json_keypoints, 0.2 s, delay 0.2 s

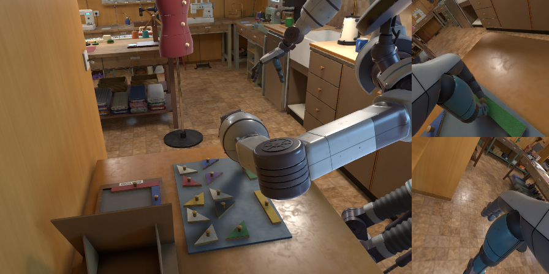R 560 -546 224, 0 0 -100, 100 0 0, 119, tips 21 -14 152, 30 130 154, 6 130 155. L 598 11 41, -1 -1 -100, 1 100 -1, 3, tips 21 -40 153, 24 -72 155, 8 -55 89. Base. Camera 433 1197 738, 24 -87 -44, -97 -25 -4
{"right": {"points": [559.7, -546.4, 344.4, 490.3, -546.4, 224.3, 629.3, -546.4, 224.4], "thumb": [21.3, -13.6, 151.9], "index": [29.9, 129.6, 153.6], "middle": [5.8, 130.3, 154.5]}, "left": {"points": [598.9, 11.2, 160.8, 598.0, 21.8, 40.7, 597.8, -0.8, 40.8], "thumb": [21.3, -40.3, 153.0], "index": [24.1, -72.2, 154.8], "middle": [8.4, -54.6, 89.5]}, "base": [0.0, 0.0, 0.000]}

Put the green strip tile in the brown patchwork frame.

{"right": {"thumb": [21.2, -13.5, 151.9], "index": [30.0, 129.5, 153.6]}, "left": {"points": [600.0, 11.9, 181.4, 599.1, 21.3, 61.3, 598.9, 1.3, 61.4], "thumb": [21.4, -43.0, 152.3], "index": [24.1, -69.6, 154.0], "middle": [8.4, -53.8, 88.7]}}
